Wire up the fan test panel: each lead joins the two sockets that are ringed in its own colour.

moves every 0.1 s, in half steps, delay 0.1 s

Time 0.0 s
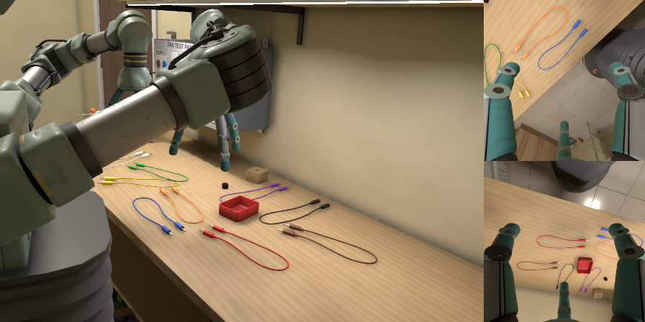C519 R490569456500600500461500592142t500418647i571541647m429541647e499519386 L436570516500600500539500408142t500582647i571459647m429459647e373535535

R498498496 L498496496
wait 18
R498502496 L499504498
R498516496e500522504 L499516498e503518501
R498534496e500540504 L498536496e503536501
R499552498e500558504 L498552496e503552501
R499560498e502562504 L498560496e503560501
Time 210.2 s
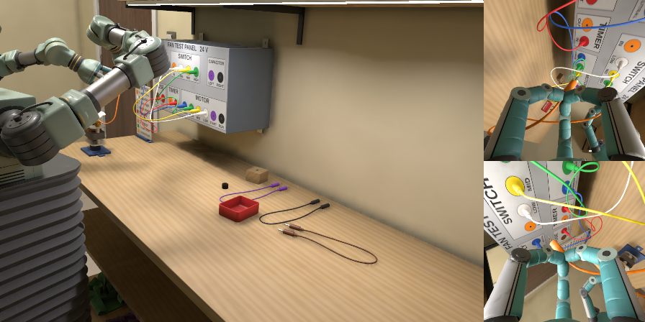C519 R412548629530557577419558490001t500493630i508503633m491503633e441528532 L391565632584552518522438575001t500506630i508496632m491496632e275553624

B503511499
hold
hold
hold
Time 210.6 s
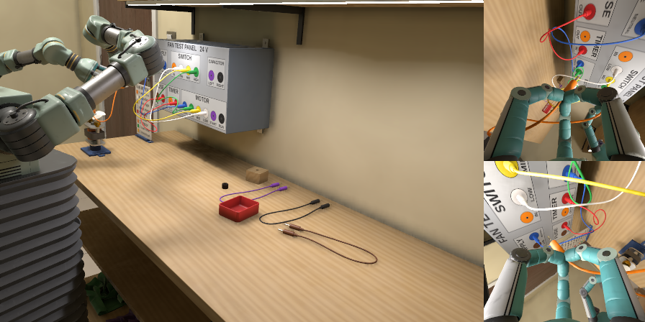C519 R408548634530557576419558490001t500493630i508503633m491503633e438528537 L387565637584552517523438575001t500506630i508496632m491496632e271553629

hold
hold
hold
hold
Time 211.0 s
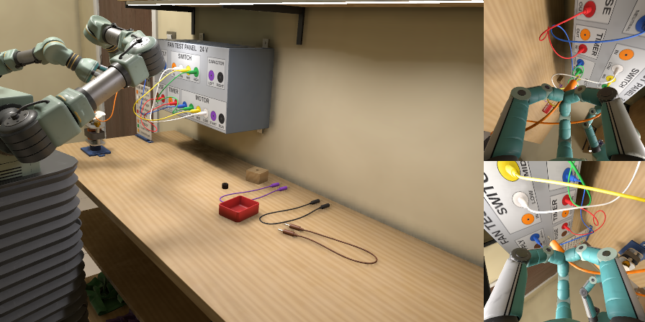C519 R408548634530557577419557490001t500493630i508503633m491503633e437528537 L387565636584552518523438575001t500506630i508496632m491496632e271554629

hold
hold
hold
hold
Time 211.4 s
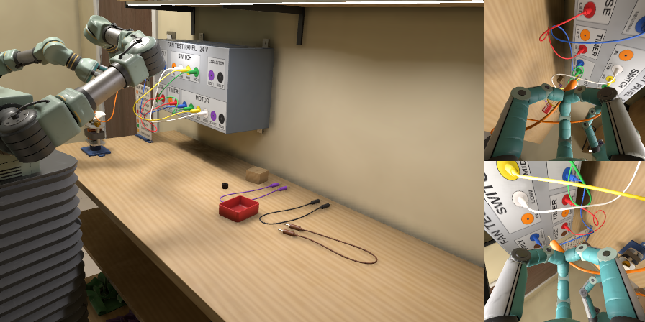C519 R409548634530557577419557490001t500493630i508503633m491503633e437528537 L387565636584552518523438575001t500506630i508496632m491496632e271554629

hold
hold
R504498513 L504516500
R507498532 L511538504
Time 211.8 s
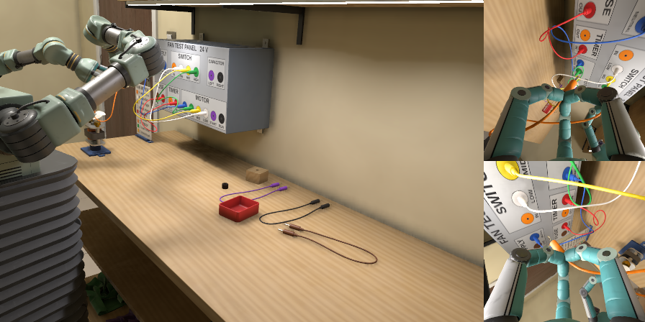C519 R408548634530557577419557490001t500493630i508503633m491503633e437528537 L387565636584552518523438575001t500506630i508496632m491496632e271554629

R518498558500498500500 L517568512
R529500573 L525584519502498499500
R548498579501498502500 L538582532
R561498574501498502500 L555566544504498498500
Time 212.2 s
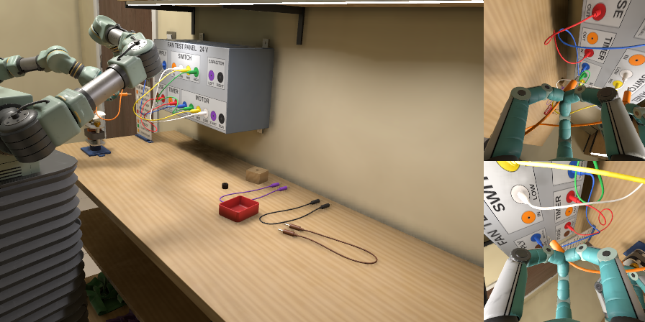C519 R411548642530557577419557489001t500493630i508503633m491503633e434531542 L390575638584552518523438575001t500506630i508496632m491496632e272559630

R563496560 L576536558e569518517
R555498544 L589512567502498499500
R539496530 L596496573502498499500
R527496518 L594492572
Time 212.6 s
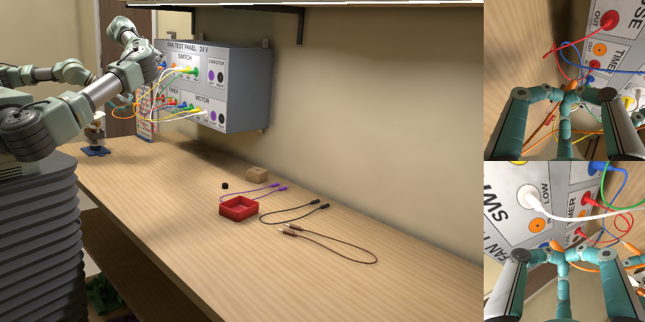C519 R421548654529557577418557488001t500493630i508503633m491503633e431535547 L401584648584551519522437575001t500506630i508496632m491496632e282563633

R515496508 L580494563
L565494550501498497500
L545494533
L533496522
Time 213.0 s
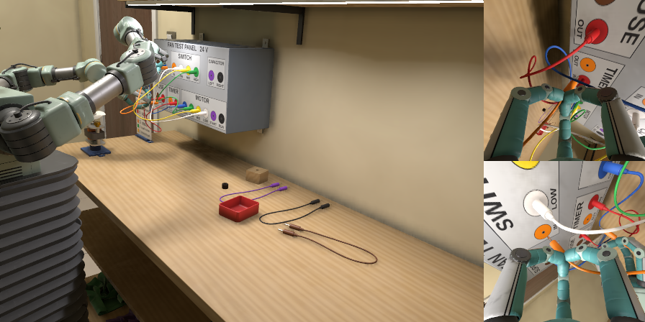C519 R424548657529557577418557488001t500493630i508503633m491503633e430536548 L416583660584551519521437575001t500506630i508496632m491496632e298563634

hold
L508496503
hold
hold
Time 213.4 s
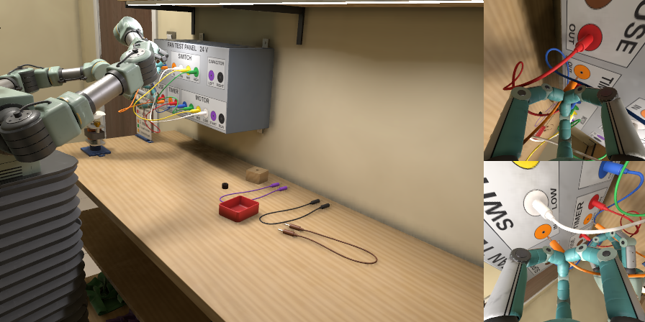C519 R424548657529557577419557488001t500493630i508503633m491503633e430536548 L420583663584550520520437575001t500506630i508496632m491496632e302563634

hold
hold
hold
hold
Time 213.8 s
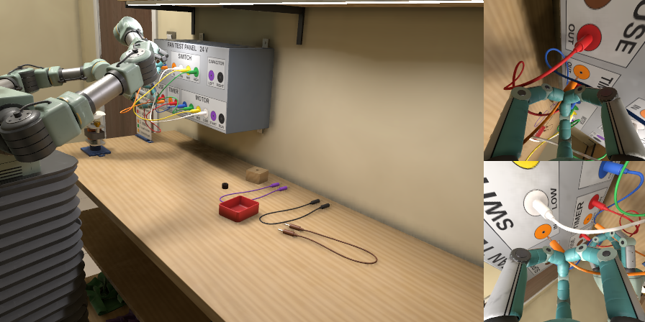C519 R424548657529557577419557488001t500493630i508503633m491503633e430536548 L420583663584550520520437575001t500506630i508496632m491496632e302563634

hold
hold
hold
hold
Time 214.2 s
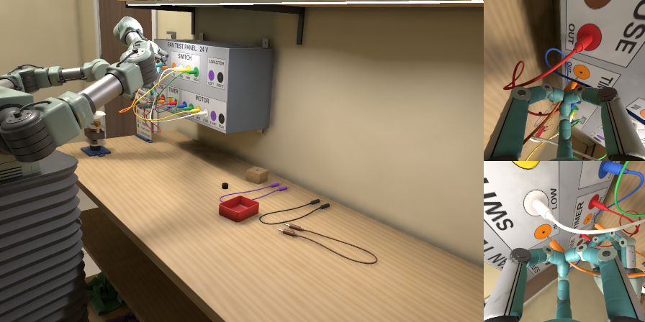C519 R424548657529557577419557488001t500493630i508503633m491503633e430536548 L420583663584550520520437575001t500506630i508496632m491496632e302563634

hold
R506496499 L505498502502498499500
R513494500500498500500 L511496508504494498500
R515494504 L515498508
R513496505 L515496508
